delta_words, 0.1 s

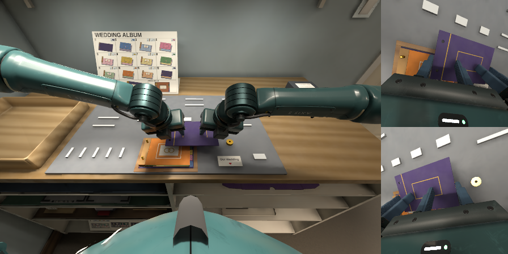R 69 363 350, -17 89 42, 98 19 -1, 51. L -59 363 348, 16 89 43, 98 -18 0, 51. Base. Head 0 44. Camera 434, 0 69 72, 100 0 0

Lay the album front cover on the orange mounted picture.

R left 42 near 21 ccw 1 tipleft 1 close 1 L left 32 near 21 cw 1 tipright 1 close 1 B500500500 E499500
